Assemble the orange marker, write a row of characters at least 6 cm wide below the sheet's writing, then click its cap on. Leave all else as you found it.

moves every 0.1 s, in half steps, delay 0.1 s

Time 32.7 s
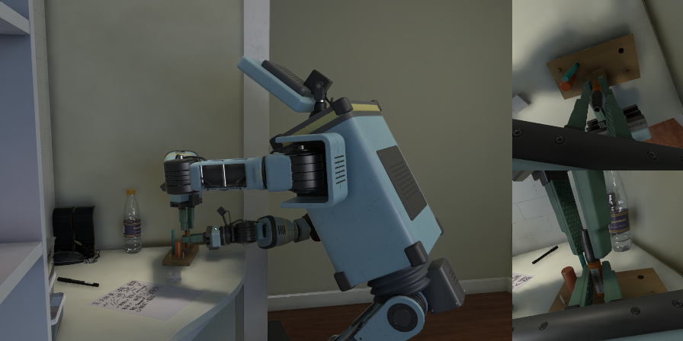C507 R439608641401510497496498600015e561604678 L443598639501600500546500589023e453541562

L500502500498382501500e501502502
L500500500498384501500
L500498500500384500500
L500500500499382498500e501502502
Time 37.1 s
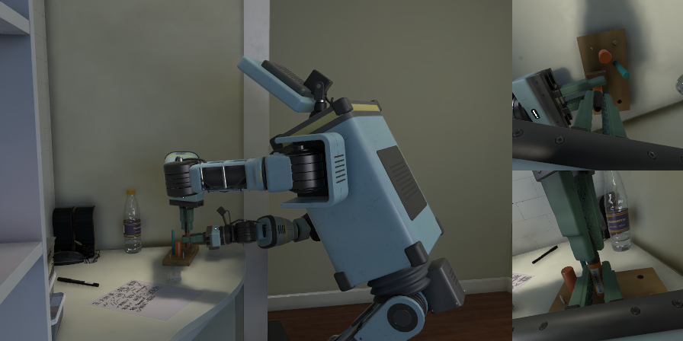C507 R439608641401510497496499600015e561604679 L443598639500600500415500553014e453542562

L500500500500618500500
L500500500500618500500e500494500
L500500500499616498500
L500500500499616498500
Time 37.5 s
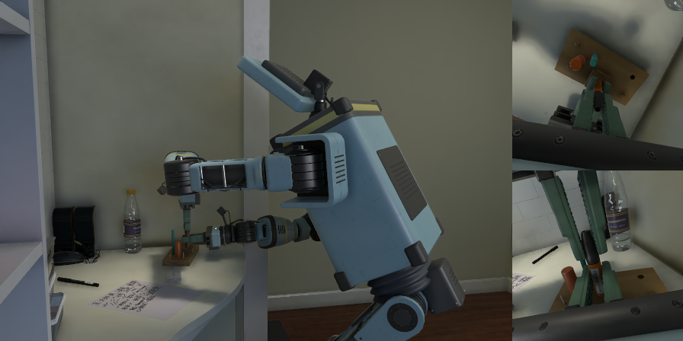C507 R439608641401510496496499600015e561604678 L443598639500600500488500599014e453541562

L500500500499618498500
L500500500500618500500e499490503
L500500500500614500500
L500500500500596500500
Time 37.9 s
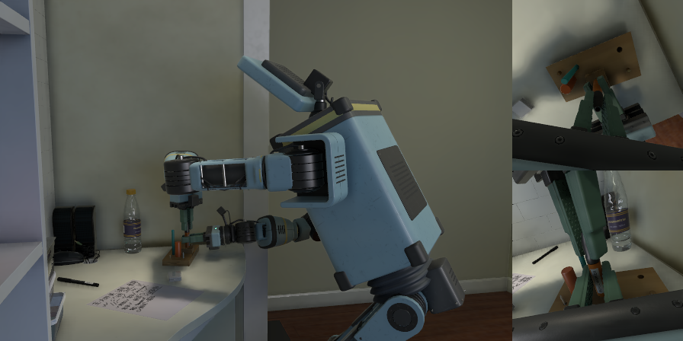C507 R439608641401510497496499600015e561604678 L443598639500600500569500572014e452540562

L500500500499574498500
L500500500499542498500
hold
L500500500500502500500
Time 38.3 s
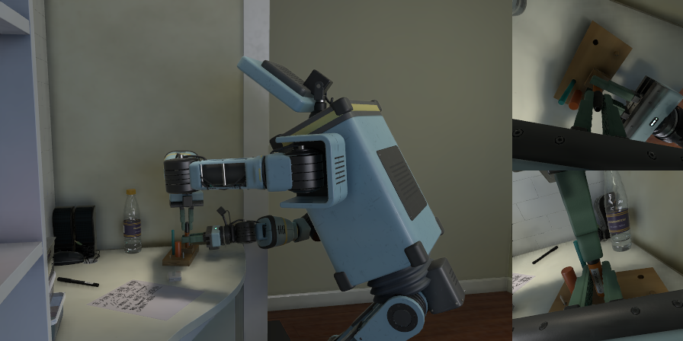C507 R439608641401510497496499600015e561604678 L443598639500600500597500524014e452540562

hold
L500500500500500500510
L500500500500500500509
hold
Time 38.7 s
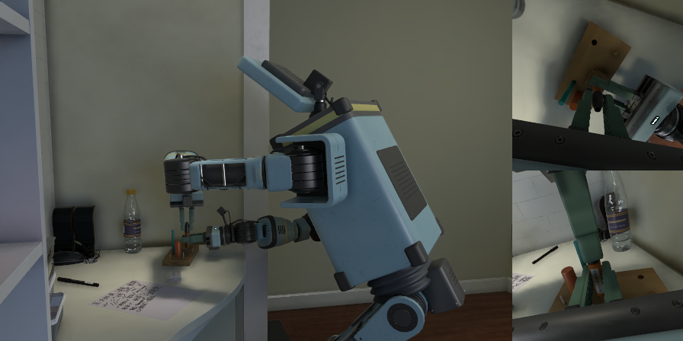C507 R439608641401510496496498600015e561604678 L443598639500600500597500523023e452540562

hold
L500500500500494500500
L500500500500472500500
L500500500499444498500
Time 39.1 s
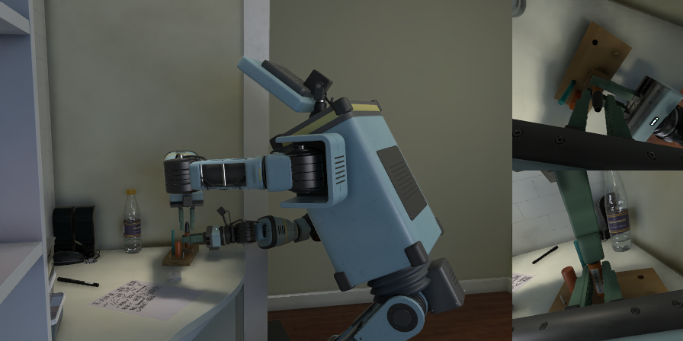C507 R439608641401510496496498600015e561604678 L443598639500600500596500528023e452540562

L500500500499416498500e500496500
L500500500498396501500
L500500500498388501500
L500500500500388500500
